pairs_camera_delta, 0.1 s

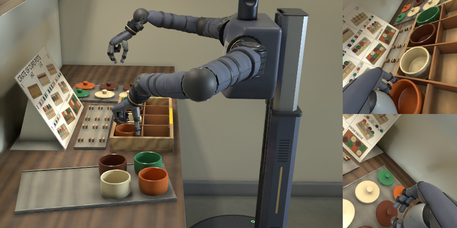R -240 -247 2265, -3 93 36, -98 4 -19, 15, tips 15 32 125, 24 61 125, 6 62 125, -10 40 66, -21 39 60. L -154 53 1761, -3 93 36, 72 27 -64, 58, tips 15 2 125, 15 -97 126, 7 -45 63, -10 -42 56, -22 -42 51. Base. Camera 762, 2 -93 -37

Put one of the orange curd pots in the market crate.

R: position x=+0 y=+0 z=+0 grip=+1 thumb thumb_x=+0 thumb_y=+0 thumb_z=+0 index index_x=+0 index_y=+0 index_z=+0 middle middle_x=+0 middle_y=+0 middle_z=+0 ring ring_x=+0 ring_y=+0 ring_z=+0 little little_x=+0 little_y=+0 little_z=+0 | L: position x=+0 y=+0 z=+0 rotation rx=+0.1 ry=+0.0 rz=+0.1 grip=+2 thumb thumb_x=+0 thumb_y=+2 thumb_z=+0 index index_x=+0 index_y=-1 index_z=+0 middle middle_x=+0 middle_y=+1 middle_z=+1 ring ring_x=+0 ring_y=+0 ring_z=+0 little little_x=+0 little_y=+0 little_z=+0 | base forward=+0 left=+0 turn_left=+0.0
